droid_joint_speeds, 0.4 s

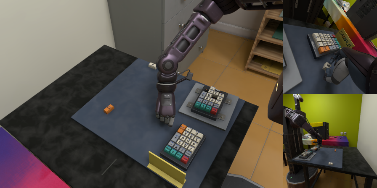R joints 69 32 -118 90 111 -38 -82, 362 -59 42, 4 -6 -100, -51 86 -7, 8, tips 14 23 90, 15 50 92, 6 37 57, -8 34 51, -18 33 47. Torso joints 656. Base. Camera 152 353 665, 43 -54 -72, -82 -56 -6

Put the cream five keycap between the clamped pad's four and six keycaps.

[-0.09, 0.70, 0.13, 0.89, -1.95, 0.22, 2.71, 0.95, 0.000, 0.000, 0.000, 0.000, 0.000, 0.000, 0.000, 0.000, 0.000, 0.000, 0.000, 0.000, 0.000, 0.000, 0.000, -0.001, 0.000, 0.000, 0.000]
